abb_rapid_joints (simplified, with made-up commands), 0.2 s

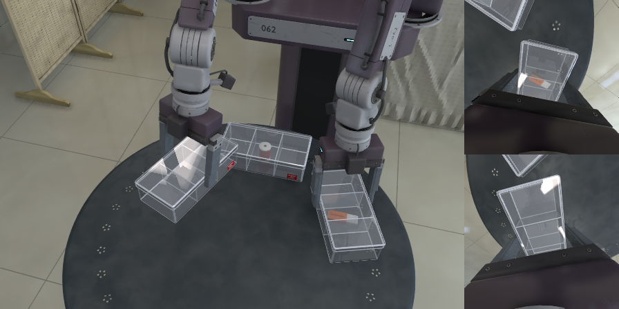R joints -2 47 88 -7 37 29, 530 -190 841, 14 -6 -99, 37 93 -1, 100. L joints -13 51 106 -19 16 50, 464 117 763, 15 6 -99, -34 94 0, 100. Torso joints 621. Camera 1084 60 1511, -66 -19 -73, -27 96 -1
T_ROB_R: MoveAbsJ [-1.9,47.4,88.3,-6.6,36.7,28.6], v10, fine, tool0;
T_ROB_R: g_MoveTo 99.6;
T_ROB_L: MoveAbsJ [-13.1,51.4,105.6,-18.5,16.2,50.4], v10, fine, tool0;
T_ROB_L: g_MoveTo 99.6;
Set_torso [620.7];

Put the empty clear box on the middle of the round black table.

T_ROB_R: MoveAbsJ [-7.5,54.0,78.8,-7.4,39.7,35.5], v300, fine, tool0;
T_ROB_R: g_MoveTo 95.6;
T_ROB_L: MoveAbsJ [-13.1,51.5,105.4,-18.5,16.3,50.4], v10, fine, tool0;
T_ROB_L: g_MoveTo 95.7;
